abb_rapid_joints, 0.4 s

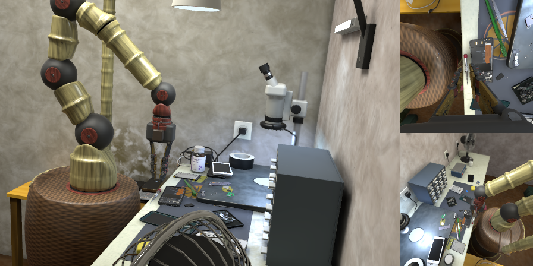R joints -14 -33 29 139 -1 45 99, 252 51 78, 0 -1 -100, 100 9 0, 17. Torso joints 27. Camera 698 -1161 519, -24 95 -22, 96 26 8
MoveAbsJ [-13.7,-32.7,29.3,138.7,-1.0,44.9,98.9], vmax, fine, tool0;
g_MoveTo 17.4;
Set_torso [27.0];

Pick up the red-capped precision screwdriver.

MoveAbsJ [-28.3,-29.6,33.9,138.4,0.1,37.1,112.2], vmax, fine, tool0;
